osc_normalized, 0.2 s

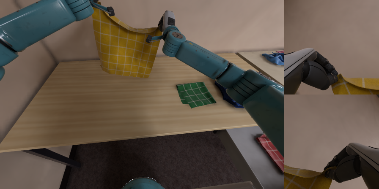R 766 -163 1150, 87 10 -48, 48 -32 81, 0, tips 14 42 124, 22 50 125, 4 47 125. L 770 127 1250, 82 5 -57, -57 -3 -82, 0, tips 15 -44 122, 20 -56 125, 5 -52 124. Base. Head -6 49. Camera 158 -8 1330, 66 -7 -75, -10 -99 0

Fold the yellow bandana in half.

[0.089, -0.024, 0.086, -0.174, 0.040, 0.043, 1.00, 0.000, 0.000, 0.000, 0.000, 0.000, 0.000, 0.000, 0.000, 0.000, 0.082, 0.052, -0.102, 0.001, 0.002, -0.017, 1.00, 0.000, 0.000, 0.000, 0.000, 0.000, 0.000, 0.000, 0.000, 0.000, 0.000, 0.000, 0.000, 0.000, 0.000]
